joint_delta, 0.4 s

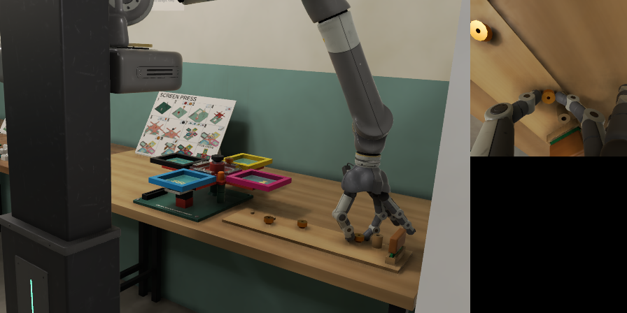R joints 36 71 -8 84 10 30 -23, 488 -390 833, 0 0 -100, 77 -64 0, 24, tips 0 -25 176, 30 125 157, 0 22 178, -30 125 157. Torso joints 975. Base. Camera -595 -775 1267, 79 57 -22, 59 -80 5

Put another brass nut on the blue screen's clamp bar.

R500497500503500501500482t500512496i500491507m500483493r500490508
